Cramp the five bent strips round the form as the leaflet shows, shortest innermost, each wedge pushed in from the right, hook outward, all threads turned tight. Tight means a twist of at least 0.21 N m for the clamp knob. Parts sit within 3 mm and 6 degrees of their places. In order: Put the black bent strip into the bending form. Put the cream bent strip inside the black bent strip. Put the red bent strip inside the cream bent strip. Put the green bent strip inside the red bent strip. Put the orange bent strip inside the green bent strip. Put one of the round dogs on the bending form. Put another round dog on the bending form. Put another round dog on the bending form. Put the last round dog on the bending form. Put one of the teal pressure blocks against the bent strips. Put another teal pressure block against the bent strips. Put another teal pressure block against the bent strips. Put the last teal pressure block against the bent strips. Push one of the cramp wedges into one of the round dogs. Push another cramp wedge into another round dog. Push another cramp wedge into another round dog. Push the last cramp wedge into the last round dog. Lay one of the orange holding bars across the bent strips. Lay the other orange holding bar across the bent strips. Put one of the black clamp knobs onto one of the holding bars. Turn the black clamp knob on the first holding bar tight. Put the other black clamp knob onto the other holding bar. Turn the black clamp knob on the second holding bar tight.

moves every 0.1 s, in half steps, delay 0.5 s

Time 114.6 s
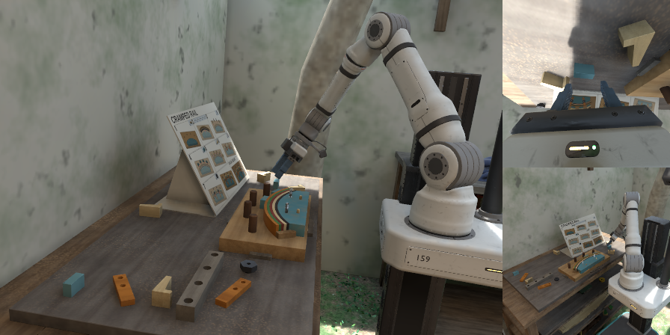C514 R525598607448585489520500402054e589479559

R506494501515416493500
R504494502516416498500
R502494503517418499500
R501496504517418499500
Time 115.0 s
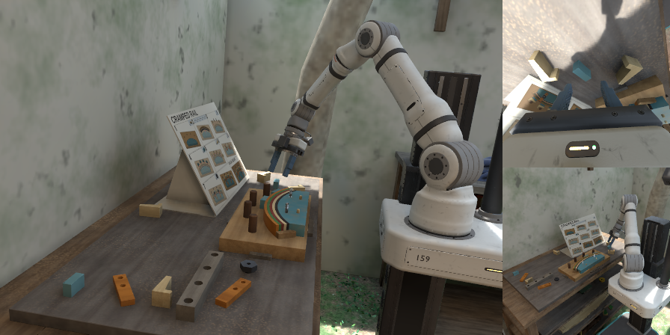C514 R527597606472591469575500433054e584484563

R498496507517418502500
R495496506515418506500
R495496506515416509500
R494498505514416512500
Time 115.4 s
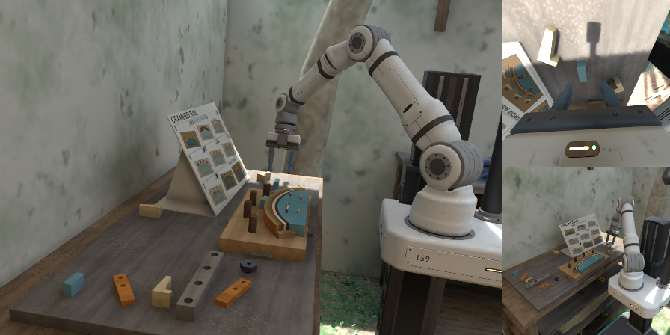C514 R528596606496595470599501489054e578487562

R494502505511414514500
R494506502509410515500
R494512502507424512500
R496516501505446509500
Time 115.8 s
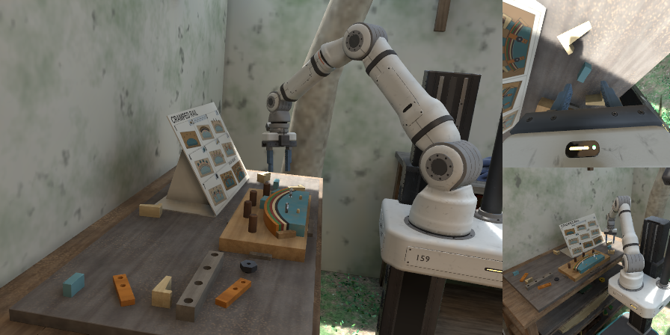C514 R528595607508598484588500548054e575486558

R498512501502470506500
hold
hold
hold
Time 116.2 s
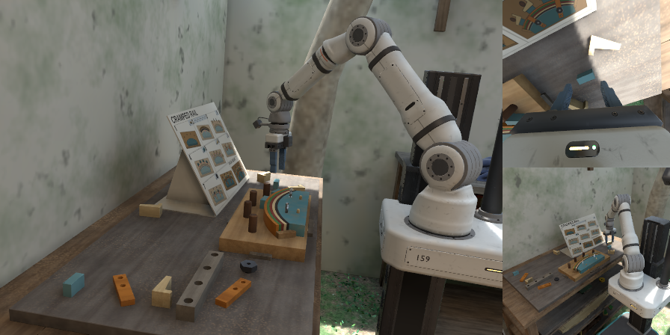C514 R526596608504600497542501591054e576482554

R498514501
R498528504500502500500
R498536504
R498534501
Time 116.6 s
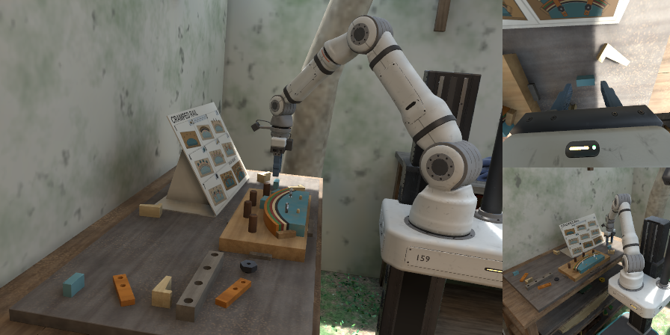C514 R526598609500600500517500599054e577482554

R500528500
R500520500
R500510500
hold
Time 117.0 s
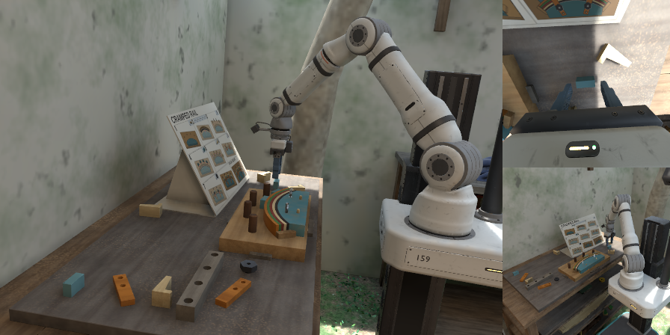C514 R526601609500600500518500598054e576483555

hold
R500500500500500500460
R500500500500500500460
R500500500500500500460
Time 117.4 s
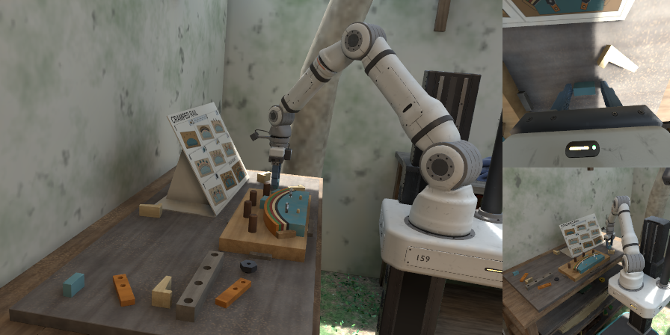C514 R526607609500600500518500598054e574486557

R500498500500500500460
R500498500500500500460
R500500500500500500490
R499496498500500500490
R499478498500500500490
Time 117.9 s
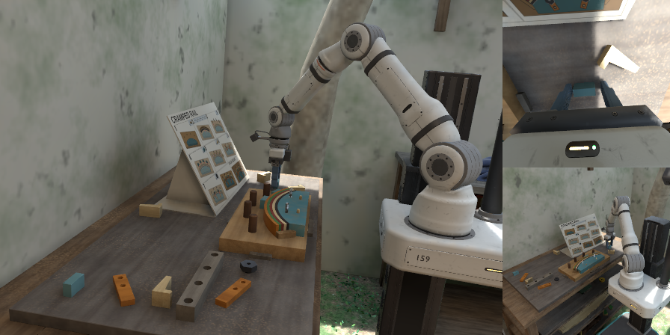C514 R526607609500600500518500598052e573486558

R500456497
R500432490
R497416477
R491422449500498500500
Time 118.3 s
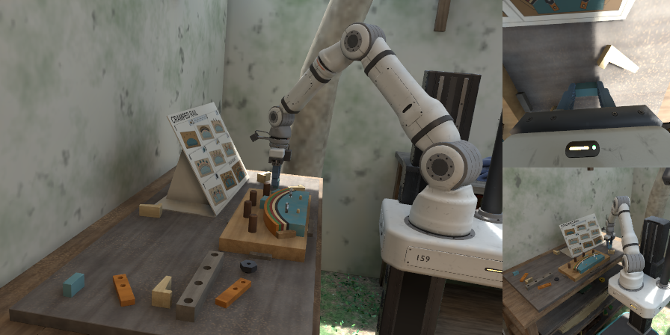C514 R526607609500600500518500598039e574486558

R486438420500496500500
R479462395500496500500
R478478380499494498500
R478488373499494498500
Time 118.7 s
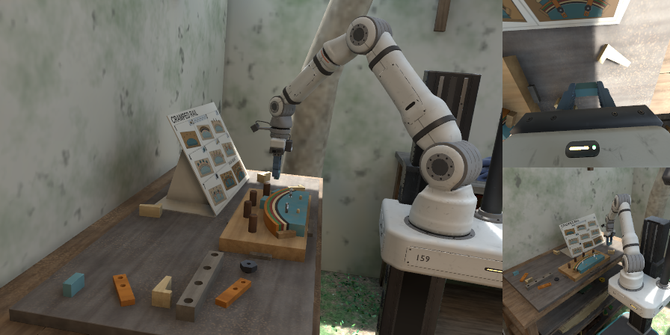C514 R525597608500600500518500598039e576482554

R477490372498494501500
R477492372498494501500
R477494372497492500500
R475496373499492498500
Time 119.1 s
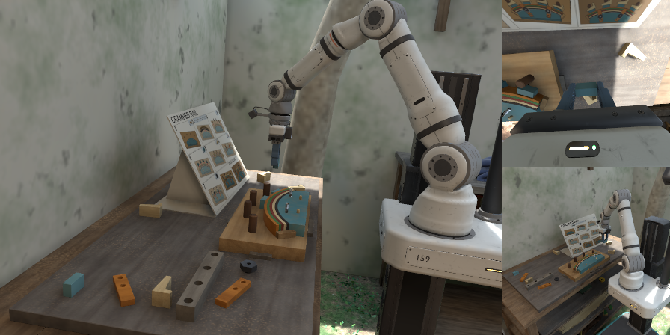C514 R522585590500600500515500599039e580473542

R475496373500494500500
R474496371498494501500
R477498372498494501500
R477506379497494500500
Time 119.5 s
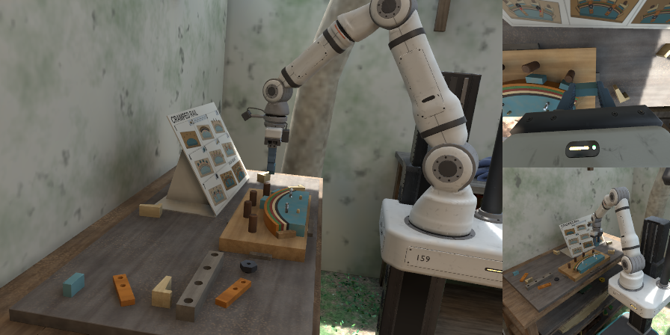C514 R517583563500600500511500599039e582467528

R479518387499494498500
R482536415
R487548444498498501500
R493546475
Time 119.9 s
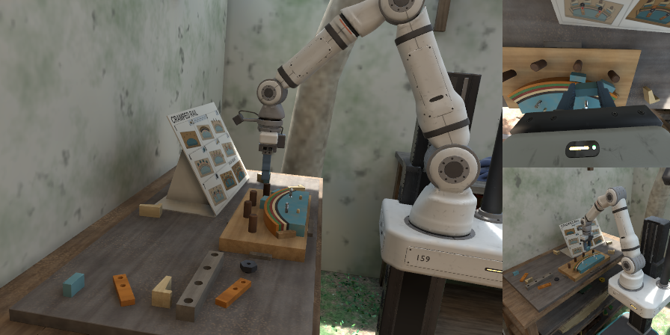C514 R512582535500600500506500600039e583464516

R497536492
R500520500
hold
hold
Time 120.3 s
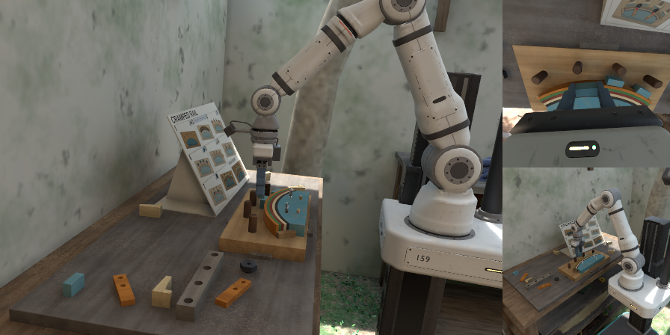C514 R509587514501600500502500600039e579465508

hold
R500510500
R501520502
R503524500
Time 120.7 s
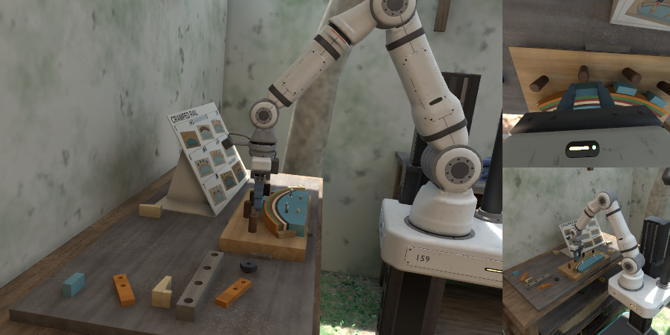C514 R508594512500600500502500600039e574468507

R506522501
R508514501
R508508501
hold
hold
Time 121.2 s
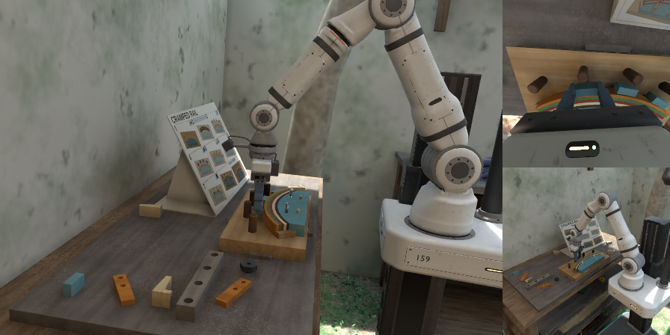C514 R508596512500600500502500600039e573468508

R500500500500500500500
hold
hold
hold
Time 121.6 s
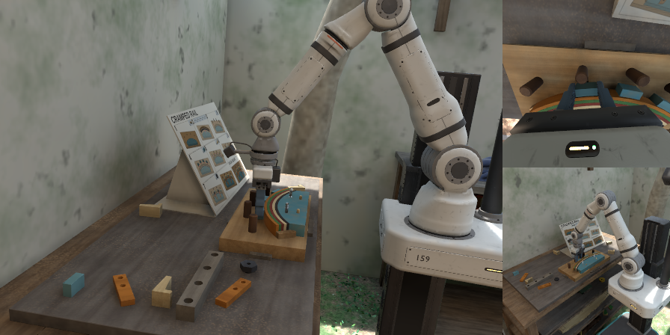C514 R509599512500600500502500600039e571469508

R500498500500500500515
hold
hold
R500500500
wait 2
R502494499
R503482500
